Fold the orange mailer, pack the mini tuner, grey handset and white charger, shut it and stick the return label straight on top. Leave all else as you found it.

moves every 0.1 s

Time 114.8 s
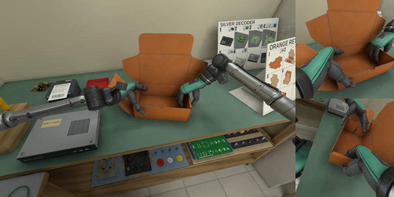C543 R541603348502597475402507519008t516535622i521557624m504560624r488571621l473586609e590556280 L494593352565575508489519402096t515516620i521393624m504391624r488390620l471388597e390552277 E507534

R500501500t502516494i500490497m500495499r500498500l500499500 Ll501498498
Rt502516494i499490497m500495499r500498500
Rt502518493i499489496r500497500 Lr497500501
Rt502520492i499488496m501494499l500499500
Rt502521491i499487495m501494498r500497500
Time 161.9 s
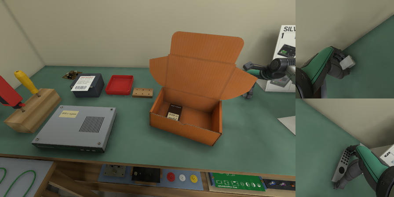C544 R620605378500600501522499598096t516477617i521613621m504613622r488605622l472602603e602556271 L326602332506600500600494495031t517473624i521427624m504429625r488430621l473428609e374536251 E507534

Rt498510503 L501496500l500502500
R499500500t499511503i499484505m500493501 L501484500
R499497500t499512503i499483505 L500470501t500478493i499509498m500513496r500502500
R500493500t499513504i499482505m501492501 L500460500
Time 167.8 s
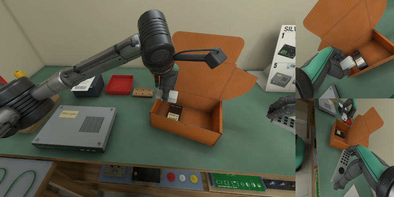C544 R592566294500600500425500567096t515476617i521611622m504611623r488605622l472603603e623517196 L517567327498600494465494406031t515475624i521428625m504430625r488431622l473430609e430548302 E507534

L564511493501502499500
Rt499511503i499480505 L563515495e554497502
Rm501493501 L558517496500501499500e549497498
Ri499479506 L537512498
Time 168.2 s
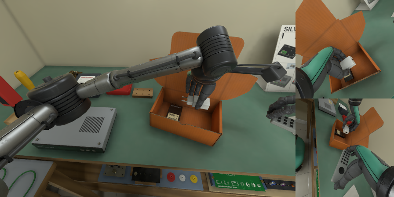C544 R592566294500600500425500567096t516477617i521612621m504612622r488605622l472603603e623517197 L542573325497600495463494407031t515475624i521428625m504430625r488431622l473430609e452547304 E507534

Rt498513504i499478506 L515505499
Rt498514504i499477506m500492502
hold
Rt498512504i498478506
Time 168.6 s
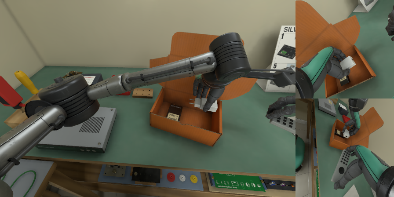C544 R592567294500600500425500567096t516477618i522612621m504612623r488605622l472603603e623517197 L546574325498600495463495407031t515475624i521428625m504430625r488431622l473430609e456547303 E507534

hold
Rt498510503i499479506 L499503501
Rt498509502i499480505m501493501 L498517505
Rt499508502i499482505m501494501 L496534510501499500500t500478494i499507499r500504498
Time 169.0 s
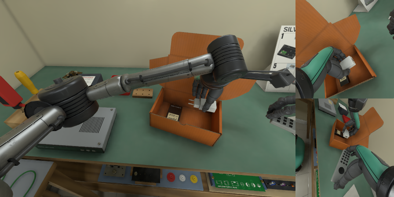C544 R592567294500600500425500567096t516477617i521612622m504612623r488605622l472603603e623517197 L546577325498600495463495407031t515475624i521428625m504430625r488431622l473430609e455548303 E507534

Rt499507502i499483505 L497543510
Rt498509503i499481505m500494501 L498543506
Rt498511503i499479505m500493501 L500538503
Ri499479506 L500534501t499478493r500502499e497512497
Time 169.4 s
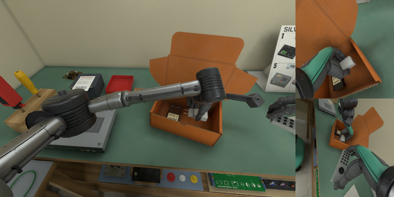C544 R592567294500600500425500567096t516476617i521611622m504612623r488605622l472603603e623517197 L545594328498600496464495407031t515475624i520428625m504430625r487432621l473430609e453556301 E507534

Rt498512504 L500526501
Rt498513504i499478506 L500519500
L500510500
Rt498512503i499479505
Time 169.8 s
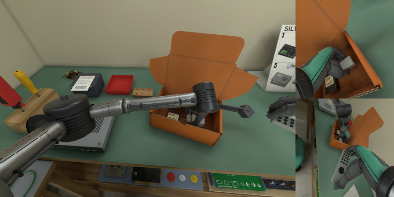C544 R592566293500600500425500567096t516477618i522612622m504612622r488605622l472603603e623517196 L545602328498600496464495407031t515475624i520428625m504430625r487431621l473430609e452559300 E507534

Rt498510503i499480506
hold
Ri499479506
L500500500t499489497i500504499m501506498r500501500
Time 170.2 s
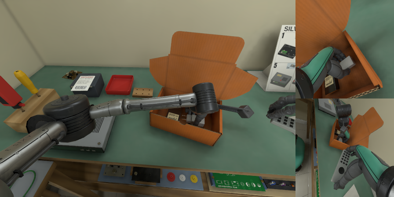C544 R592566293500600500425500567096t516477617i522612622m504612622r488605622l472603603e623517196 L545602328498600496464495407031t515475624i520428625m504430625r487431621l473430609e452559300 E507534

L500501500t501500500i500500501m500501500r500501500
Rt499509502i499480505 L500502500t500501500i500499500m500499500r500499500l500499500
Ri499481505m500494501 Lt500501500i500498500m500498500r500498500l500498500
Lt500501500i500497500m500498500r500497500l500497500
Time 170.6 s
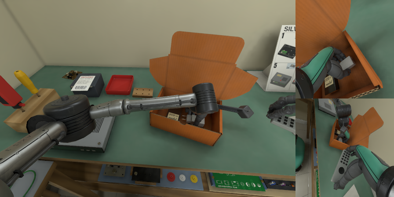C544 R592566294500600500425500567096t516477617i522612621m504612622r488605622l472603603e623517197 L545602328498600496464496407034t516477624i520427625m504428625r487430621l473429609e452559300 E507534

Rt498511503i499477506m501492502 Lt500502500i500496500m500497500r500497500l500496500
Rt498513504i499475506m501491502 L499491500t500509500i500490500m500492500r500493500l500491500
Ri499474506m501490502 L499472500i500489500m500491500r500493501
Rm500491502 L498453499t499506500i500494500m500495500l500494500
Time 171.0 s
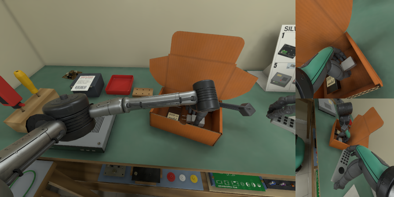C544 R592566293500600500425500567096t516477617i522611621m505612623r488605622l472603603e623517196 L545598328498600496464496407049t516484625i520419625m504421625r487424621l473421609e452557300 E507534

Rt498513504i498477506 L497442497t499501500i500501500m500499500e502475508
Rt498512504i498478506 L488444498501504499500i500504500m500502500r500499500e490476508
Rt498511503i499479506m500493501 L474453500503511498500e469483506
R488500505500497500500t498510503i499479506 L457467504506517496500e445494501
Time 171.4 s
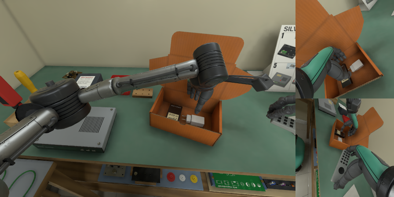C544 R592566294500600500425500567096t516477618i521612622m504612623r488605622l472603603e623517197 L542578328499600497461497408050t515485625i520420625m504421625r487421622l473419609e447549303 E507534

R468501514500491500500t498509502i499481505m501494501 L444477506508523494500e425501492
R452501521500486500500t498508502i499482505 L438485508509527493500e416505481
R447501523500485499500 L439490510509528493500e417505471
R449502524500487500500t498510503i499480506 L444495512508528492500
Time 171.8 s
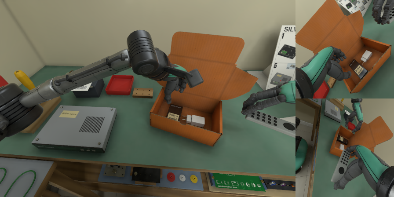C544 R577567300500600500416500554096t516477617i522612622m505612623r488605622l472603603e628525211 L518569331510599509430513430049t515485625i520421625m504421625r487421622l473419609e416550297 E507534

R451503526500489500500t498511504i499478506m500493502 L450498514507529490500
R452504528500491500500 L454501517506529489500
R451505529500493500500m500493501 L455502519505528488500
R452506530500494500500t498510503i499481505e482525558 L454505524504527488500
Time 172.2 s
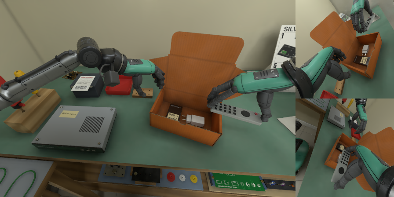C544 R557569311500600500409500542096t516476618i522611622m504612623r488605622l472603603e626541237 L499568337527596511412529464049t515485625i520421625m504421625r487421622l473419609e395551282 E507534

R453507531501495500500t499508502i499482505m500494501 L454508531503527487500
R456509530501496500500i499484505m500495501 L456511538502526487500
R460512529t499507502 L460513540502524488500
R467511526t498509503i499482505 L467513537501521490500
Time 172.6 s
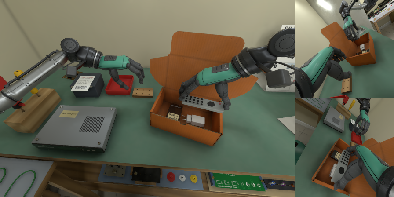C544 R539572323501600500407501537096t516477617i522612622m504612623r488605622l472603603e616548257 L482572350545589502411545497049t515485625i520421625m504421625r487421622l473419609e398557282 E507534

R481507516t498510503i499480505m500493501 L481509522500514494500
L494503508
R500499499t499510503 L500500499
Rt499511503
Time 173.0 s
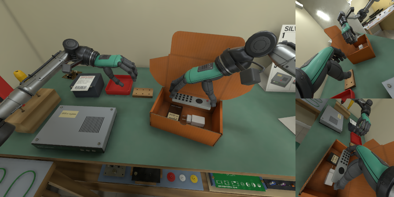C544 R534574327500600500407500538096t516476617i522611622m504612623r488605622l472603603e612549262 L477574356550586496414551508049t515485625i520421625m504421625r487421622l473419609e404558287 E507534

R500500499t499513504i499479506
R501510503m501493501
R502526508t499514504i498477506m501492501
R502538509t499513504
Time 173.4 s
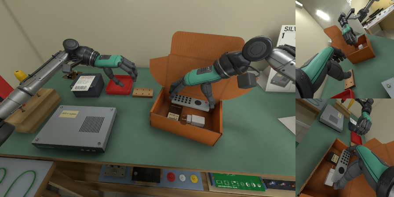C544 R534578329500600501407500538096t516477618i522612621m505612622r488605622l472603603e612551262 L477574356550587496414550507049t515485625i520421625m504421625r487421622l473419609e404558287 E507534

R501540507500499500500t498511504i498479506m500492502
R501535504e498509497
R500528502t498510503i499479506
R500520501t498509502i499481505m501494501
